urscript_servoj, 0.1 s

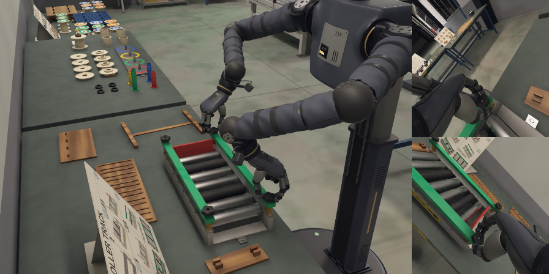R joints 54 55 -83 124 27 -64 66, 460 -164 114, 0 0 -100, 97 24 0, 27, tips 16 25 124, 24 67 126, 7 68 126, -10 42 56, -22 42 51. L joints 84 35 -111 83 101 -100 -159, 460 260 113, 0 0 -100, 89 -45 0, 27, tips 15 -25 125, 24 -67 126, 6 -67 125, -10 -42 56, -22 -41 51. Torso joints 827. Base. Camera 943 1091 830, -30 -82 -49, -94 35 -2
servoj([0.9501, 0.9586, -1.4523, 2.1587, 0.4765, -1.1175, 1.1454]) # right
rq_move(183) # right
set_thumb([0.016, 0.025, 0.124]) # right
set_index([0.024, 0.067, 0.126]) # right
set_middle([0.007, 0.068, 0.126]) # right
set_ring([-0.010, 0.042, 0.056]) # right
set_little([-0.022, 0.042, 0.051]) # right
servoj([1.4577, 0.6139, -1.9293, 1.4479, 1.7641, -1.7447, -2.7837]) # left
rq_move(183) # left
set_thumb([0.015, -0.025, 0.125]) # left
set_index([0.024, -0.067, 0.126]) # left
set_middle([0.006, -0.067, 0.125]) # left
set_ring([-0.010, -0.042, 0.056]) # left
set_little([-0.022, -0.041, 0.051]) # left
set_torso([0.827])
set_base([0.000, 0.000, 0.0000])

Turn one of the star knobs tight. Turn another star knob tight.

servoj([0.9185, 0.9006, -1.4255, 2.1718, 0.4045, -1.3051, 1.3332]) # right
rq_move(223) # right
set_thumb([0.017, 0.037, 0.121]) # right
set_index([0.023, 0.061, 0.124]) # right
set_middle([0.006, 0.061, 0.123]) # right
set_ring([-0.011, 0.042, 0.056]) # right
servoj([1.4890, 0.5991, -1.9771, 1.5077, 1.6940, -1.7432, -2.8962]) # left
rq_move(223) # left
set_thumb([0.017, -0.039, 0.121]) # left
set_index([0.023, -0.057, 0.123]) # left
set_middle([0.006, -0.061, 0.123]) # left
set_ring([-0.010, -0.042, 0.057]) # left
set_little([-0.021, -0.041, 0.051]) # left
set_base([0.000, 0.000, -0.0005])
